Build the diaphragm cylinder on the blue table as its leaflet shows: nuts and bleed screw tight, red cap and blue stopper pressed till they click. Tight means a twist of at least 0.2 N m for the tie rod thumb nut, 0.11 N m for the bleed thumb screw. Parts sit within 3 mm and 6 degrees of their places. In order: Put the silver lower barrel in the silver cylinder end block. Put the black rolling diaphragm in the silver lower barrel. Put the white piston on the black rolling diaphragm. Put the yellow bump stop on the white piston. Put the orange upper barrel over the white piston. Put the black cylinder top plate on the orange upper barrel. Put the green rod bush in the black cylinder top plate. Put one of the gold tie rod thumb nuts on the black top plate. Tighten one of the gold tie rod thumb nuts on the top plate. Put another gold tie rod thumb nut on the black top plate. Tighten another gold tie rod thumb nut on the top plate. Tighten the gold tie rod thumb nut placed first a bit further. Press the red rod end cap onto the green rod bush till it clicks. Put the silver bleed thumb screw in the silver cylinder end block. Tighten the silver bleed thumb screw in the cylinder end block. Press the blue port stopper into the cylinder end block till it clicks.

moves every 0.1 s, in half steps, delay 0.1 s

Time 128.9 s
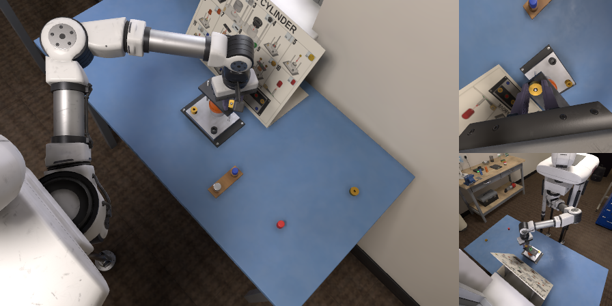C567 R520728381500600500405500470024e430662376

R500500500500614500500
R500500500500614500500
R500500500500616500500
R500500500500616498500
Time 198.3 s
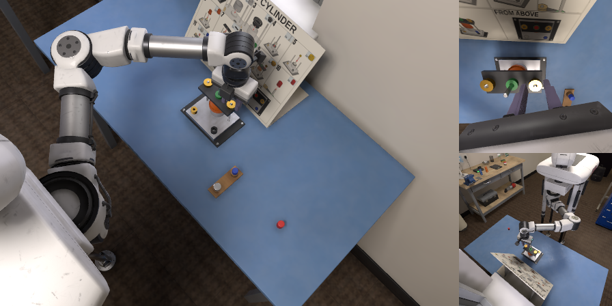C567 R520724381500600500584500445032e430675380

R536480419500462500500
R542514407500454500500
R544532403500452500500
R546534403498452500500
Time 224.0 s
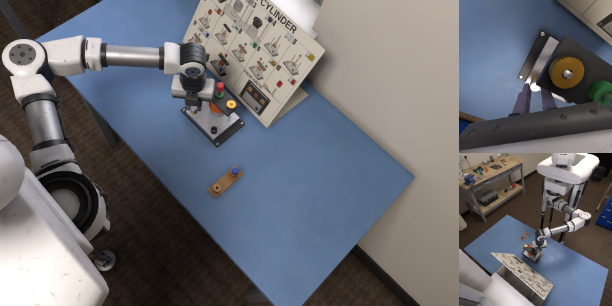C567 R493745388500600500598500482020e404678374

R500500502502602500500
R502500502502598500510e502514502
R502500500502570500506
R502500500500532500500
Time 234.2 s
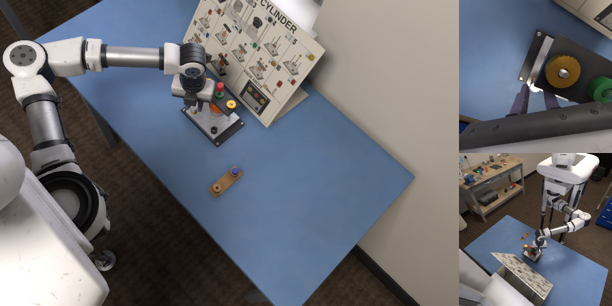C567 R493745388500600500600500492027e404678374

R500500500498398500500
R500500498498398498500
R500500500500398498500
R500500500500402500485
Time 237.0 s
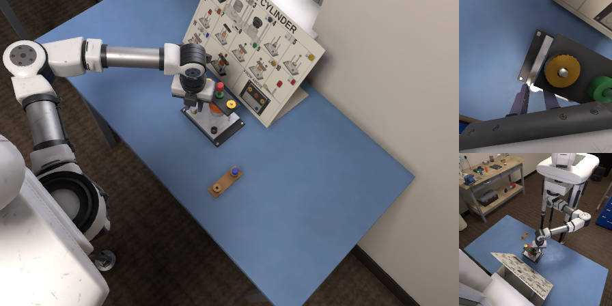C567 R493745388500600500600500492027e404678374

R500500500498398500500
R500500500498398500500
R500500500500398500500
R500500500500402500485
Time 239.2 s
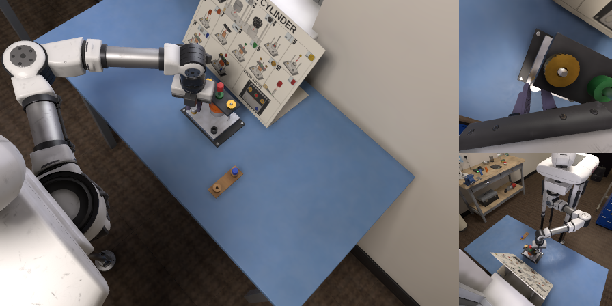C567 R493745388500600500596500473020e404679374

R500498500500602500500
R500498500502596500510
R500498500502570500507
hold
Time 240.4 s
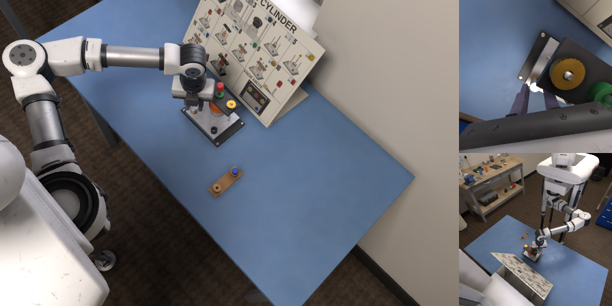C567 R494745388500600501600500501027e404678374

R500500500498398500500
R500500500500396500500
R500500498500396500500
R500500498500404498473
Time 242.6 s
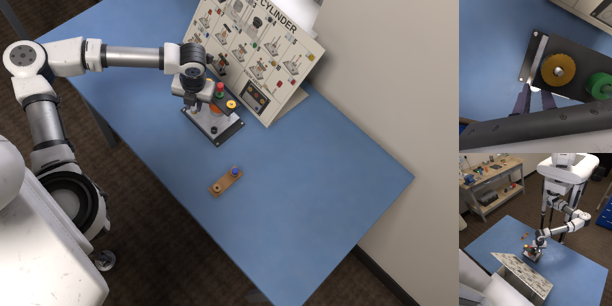C567 R493745388500600500597500477020e404679374

hold
hold
hold
hold
hold
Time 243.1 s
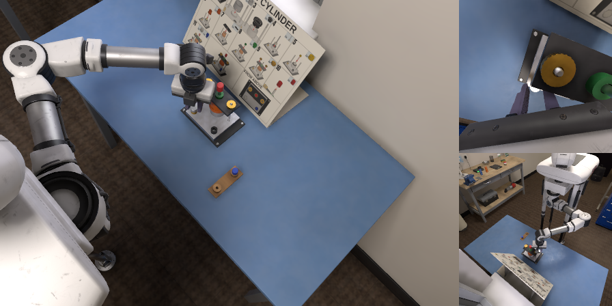C567 R493745388500600500597500476026e404679374

R500478500
R500454498500498500500
R504428492500496500500
R512418482500490500504
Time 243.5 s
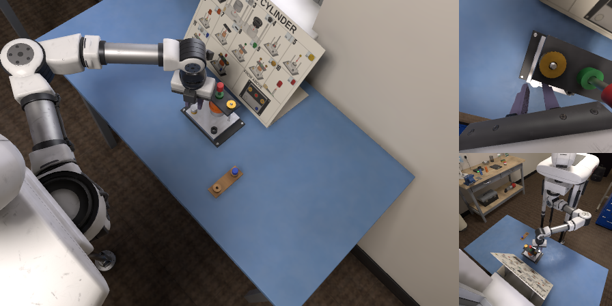C567 R493739388500600500597500477026e404677373

R529438455500472500500
R546474427500456500507
R558504411500448500500
R558518409498448500503
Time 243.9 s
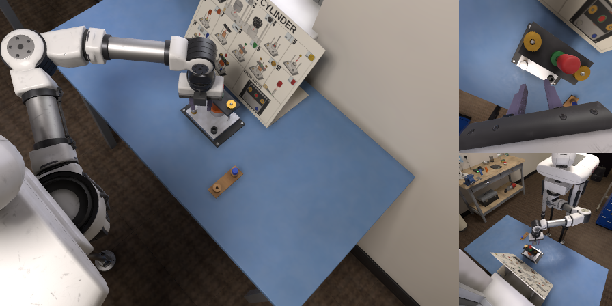C567 R501729377500600501600500499033e408669373

R558522409498446500500
R558522411498446500503
R558522411500446500500
R558524411500446498500
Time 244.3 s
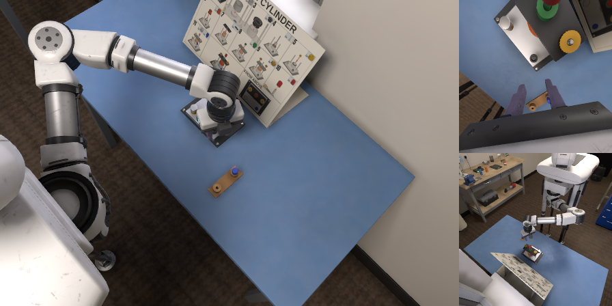C567 R513733358499600500593501537039e423665376

R554528413500448498500
R548532421498452498500
R533536449498468500500
R515534478498486500503
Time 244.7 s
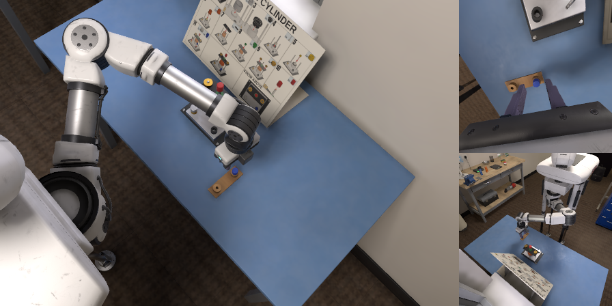C567 R523739341500600500575500566039e440662377

R504524496
R500512498
R500504500500500498500
R500502500
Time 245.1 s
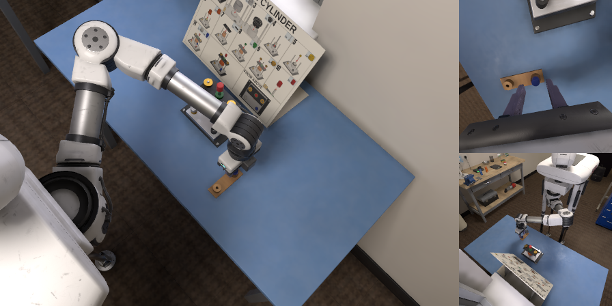C567 R524744340499600500573501568042e444664377

hold
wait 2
R502512500500500500488
R502522500
R500526500
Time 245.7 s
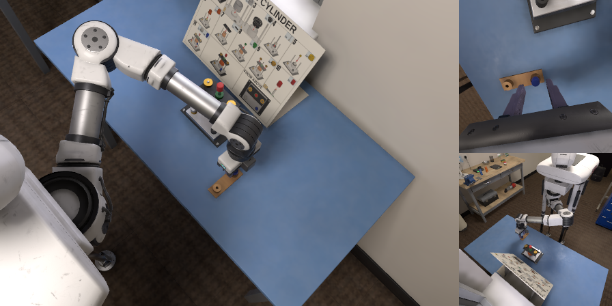C567 R524745340500600500573500569042e444665378

R500524500
R500514500
hold
hold
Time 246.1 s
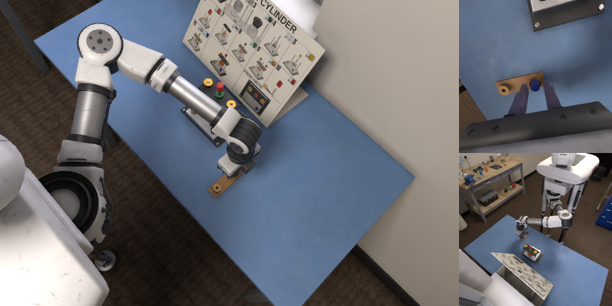C567 R524749340500600500573500569030e445667378

R500500500500500500470
hold
hold
hold
hold
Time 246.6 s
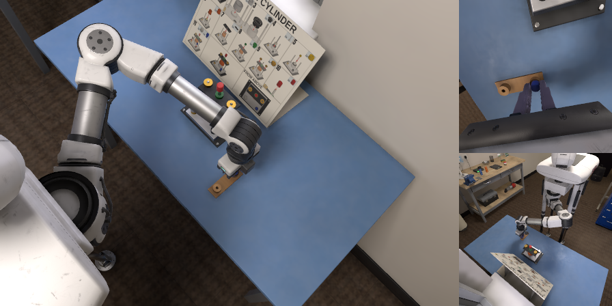C567 R524749340500600500573500569017e445667378

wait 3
R500486500
R498470502
R490458518500498500500
R481456538500494500500
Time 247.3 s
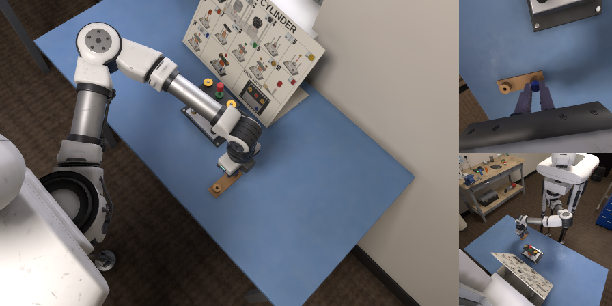C567 R524747340500600500573500569016e445666378

R469460563500492500500
R462466577500490500500
R458470585500490500500
R458472585500488502500
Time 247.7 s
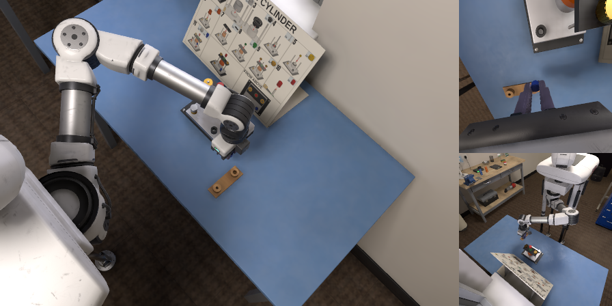C567 R519738352500600500569500572016e433662377

R460476583502490502500
R464482577502490500500
R475500551
R489518524500496500500
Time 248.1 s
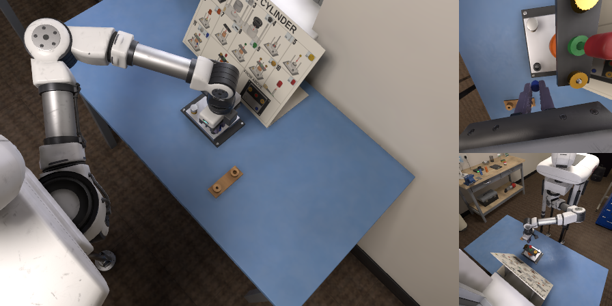C567 R510733368500600500564500577016e421661375

R498520506
R500512502
R500504500
R500502500
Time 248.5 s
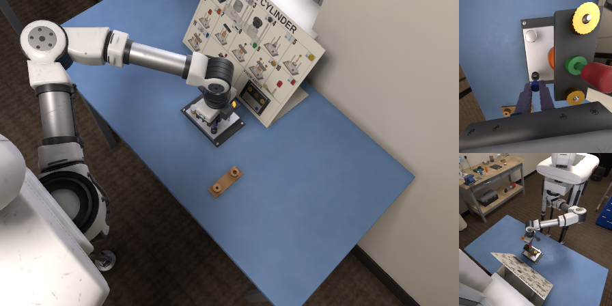C567 R509736372500600500562500578016e419663375

hold
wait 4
R500516500
R500532500500502500500
R500532500500510500500
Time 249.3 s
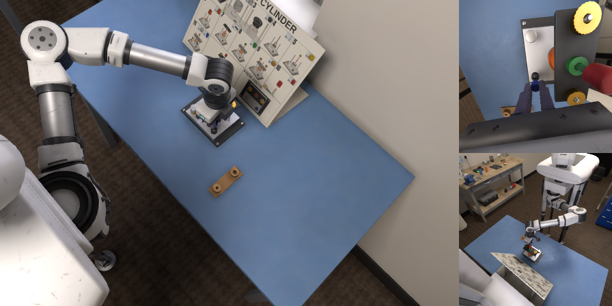C567 R509737372500600500562500578016e419664375

R500518500500520500500
R500510500500528500500
R500510500500532500500
R500510500500528500500
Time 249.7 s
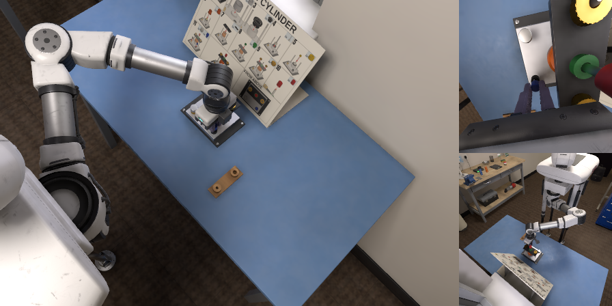C567 R509742372500600500571500570016e420667376

R500510500500520500500
R500516500500512500500
R500520500
R500518500
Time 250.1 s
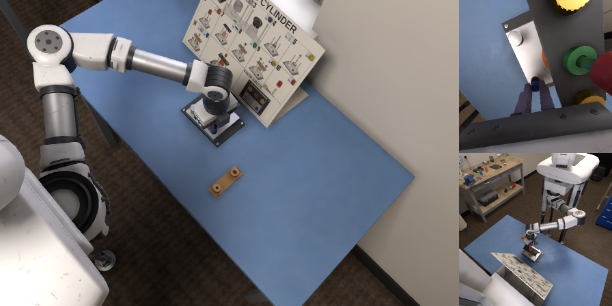C567 R509744372500600500581500558016e420669377

R500524500
R500526500
hold
hold
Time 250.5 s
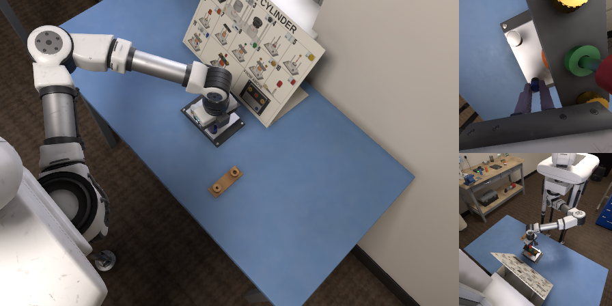C567 R509745372500600500582499558016e420669377

R500516500
R500508500
R500502500
R500496500
R500494500
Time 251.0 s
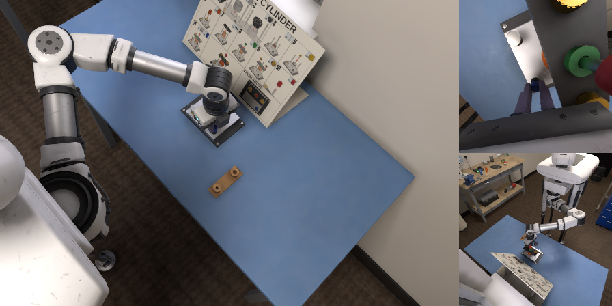C567 R509745372500600500582500558016e420669377

hold
hold
R500494500500500500510
R500494500500500500509
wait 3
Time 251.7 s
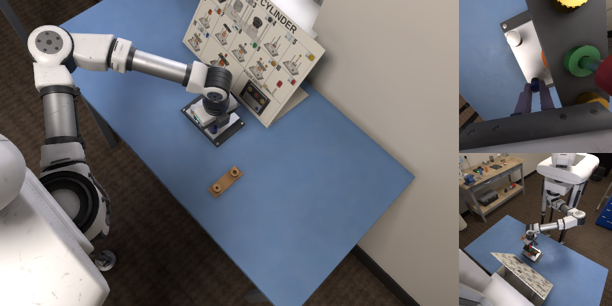C567 R509745372500600500582500557016e420669377

hold
hold
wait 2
R498486496
R492472494500498500516
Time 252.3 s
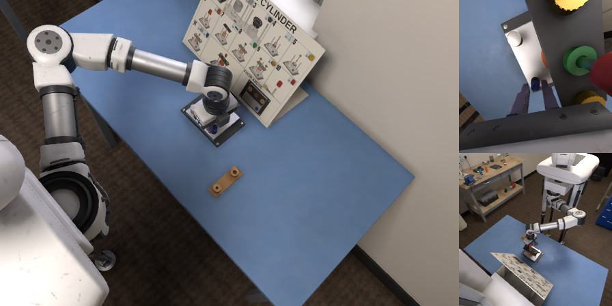C567 R509744372500600500582500558025e420669377

R472460483500494500500
R449454471500492502533
R435448462500490502500
R429444458500488500534
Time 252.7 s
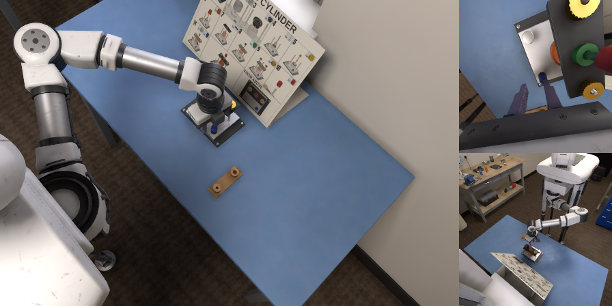C567 R503737368500600500580500560039e414664374

R429444458500488500500e423496468
R431448462500488500512e429516472
R447462471e447516477
R466476481498494502500
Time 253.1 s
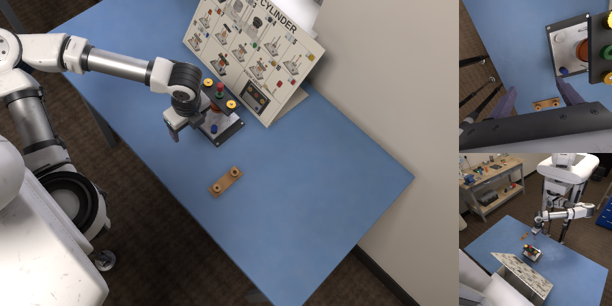C567 R489725360501600501575499567080e399662367

R484486490
R492492494
hold
hold
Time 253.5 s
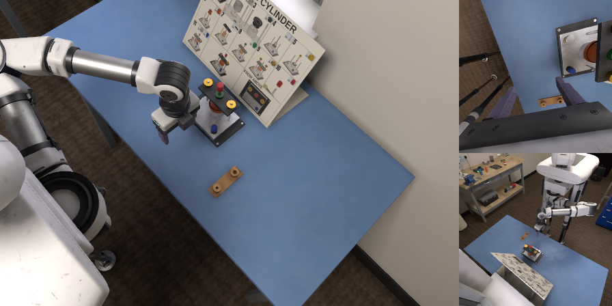C567 R485721357500600500573500569080e394662364

R500500500
hold
hold
hold
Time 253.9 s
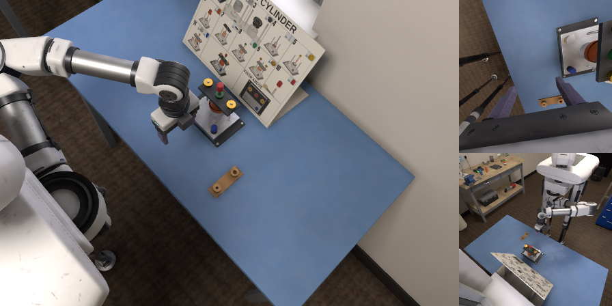C567 R484721357500600500573500569080e394661364

hold
hold
hold
hold
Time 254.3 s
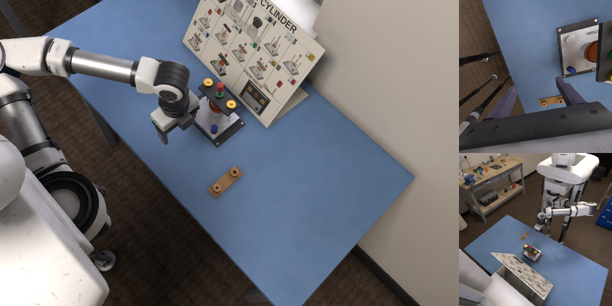C567 R484721357500600500573500569080e394661364

done
